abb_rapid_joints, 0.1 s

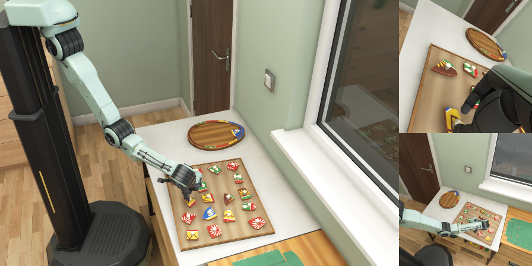R joints 32 31 59 35 -105 -110, 568 -183 809, 0 0 -100, 12 99 0, 9, tips 19 36 148, 21 76 150, 8 52 89, -13 48 79. Torso joints 692. Base. Camera 762 -1345 2025, -10 79 -60, 99 11 -2
MoveAbsJ [32.0,30.7,59.2,34.5,-104.8,-110.5], vmax, fine, tool0;
g_MoveTo 9.3;
Set_thumb [19.4,36.1,148.3];
Set_index [20.8,76.4,150.2];
Set_middle [8.2,52.5,89.3];
Set_ring [-13.4,48.4,79.2];
Set_torso [691.8];
Set_base [0.0,0.0,0.0];

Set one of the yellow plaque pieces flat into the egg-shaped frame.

MoveAbsJ [31.1,33.4,53.9,32.7,-105.7,-116.7], vmax, fine, tool0;
Set_thumb [19.5,35.9,148.4];
Set_index [20.2,75.8,150.1];
Set_middle [7.4,52.3,89.2];
Set_ring [-13.4,48.2,79.1];
